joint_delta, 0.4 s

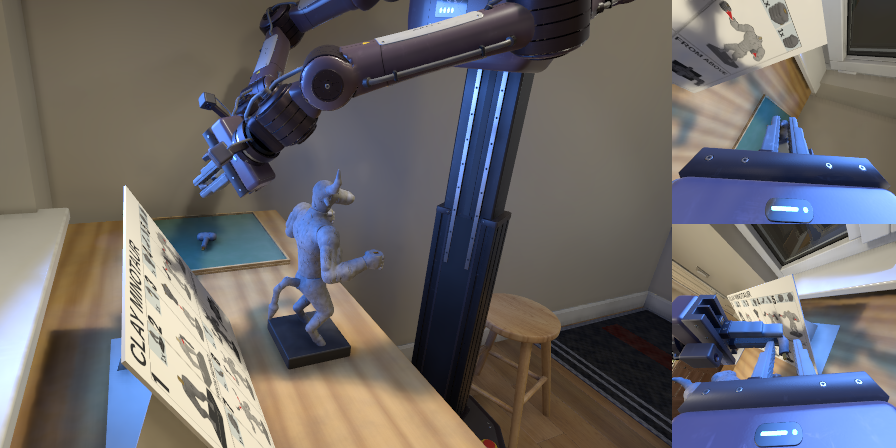R joints 12 68 -54 106 9 -7 96, 538 -237 251, 81 40 -43, 11 -83 -55, 26. L joints 70 -1 -99 51 -28 16 -27, 567 -219 254, 10 -76 -64, 12 -63 77, 11. Torso joints 945. Base. Camera 1006 368 474, -76 -55 -36, -61 79 8

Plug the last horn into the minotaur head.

R473544503537525502512500 L500501500502500499500489 B500500500
